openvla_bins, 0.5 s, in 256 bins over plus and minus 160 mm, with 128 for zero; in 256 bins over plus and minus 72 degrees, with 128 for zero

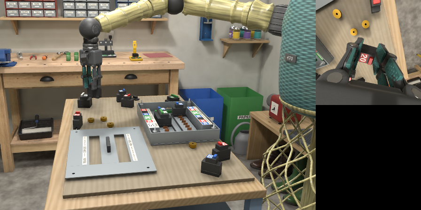R -280 -90 1437, -3 95 31, -88 -17 44, 33. Base. Camera 528, 2 -95 -31

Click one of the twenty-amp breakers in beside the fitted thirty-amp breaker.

228 144 84 128 101 119 53 128 128 128
